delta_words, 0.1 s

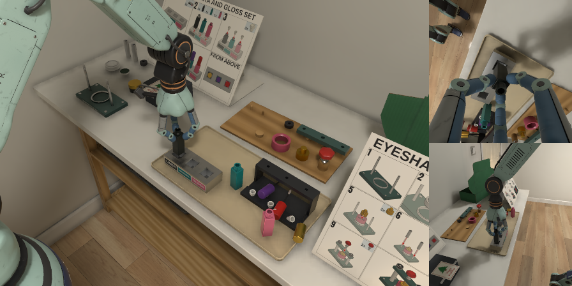R -94 655 742, 0 100 2, 69 -1 72, 22, tips 0 -17 146, 18 10 146, -17 10 146. Base. Camera 766, 0 68 73, 100 0 0

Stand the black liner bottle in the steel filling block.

R left 1 down 12 near 1 tipaway 1 close 14t500506498i489497495m512496495 B500500500
